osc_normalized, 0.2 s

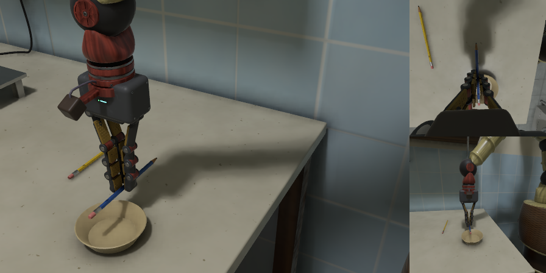R 396 483 70, 1 0 -100, -71 -71 0, 6. Camera -210 516 515, 82 -22 -53, -27 -96 -1

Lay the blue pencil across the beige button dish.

[-0.217, 0.078, -0.019, 0.000, 0.000, 0.000, 1.00]
